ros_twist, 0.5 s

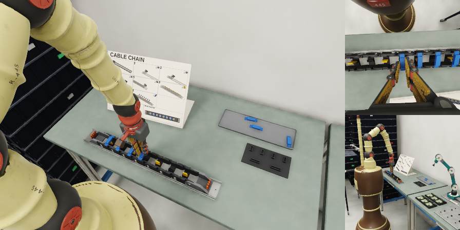R 379 59 74, 1 0 -100, 1 100 0, 15. Base. Camera 37 -313 824, 56 35 -75, 45 -89 -8

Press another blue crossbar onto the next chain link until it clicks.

twist: {linear: {x: 0.002, y: -0.005, z: -0.002}, angular: {x: 0.00, y: 0.00, z: 0.00}}
gripper: {position: 0.007}
cmd_vel: {linear: {x: 0.000, y: 0.000}, angular: {z: 0.000}}
